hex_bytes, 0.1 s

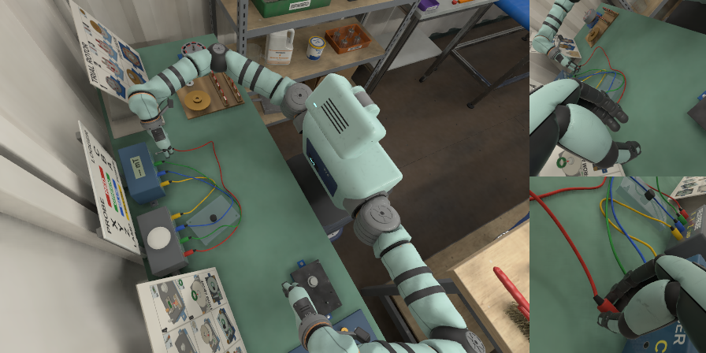R -265 818 486, -6 99 13, 43 15 -89, 9, tips 13 28 104, 18 49 105, 4 49 105. L 140 657 -2, 0 100 -1, 43 -1 -90, 23, tips 13 -21 104, 18 -57 105, 3 -57 105. Base. Camera 859, 9 90 43, 99 -10 0

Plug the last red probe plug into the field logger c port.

7D87FC7EC81E7FA7C7FE7800800800800800800800800800800800800800800800B50800800800800800800800800800800800800
